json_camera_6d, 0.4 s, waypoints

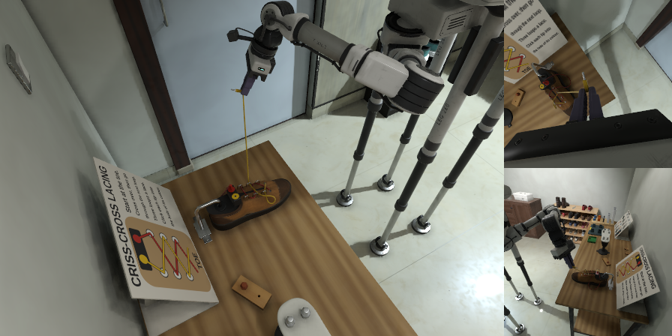R -20 -225 977, -37 64 68, -8 -75 66, 6. Camera 1734, -6 -62 -78
{"arm": {"position": [-0.020, -0.225, 0.977], "rotation": [-0.927, -0.187, -0.326, -0.083, -0.745, 0.662], "gripper": 0.006}}

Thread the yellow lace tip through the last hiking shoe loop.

{"arm": {"position": [-0.013, -0.297, 0.931], "rotation": [-0.791, -0.011, -0.612, -0.384, -0.770, 0.510], "gripper": 0.000}}
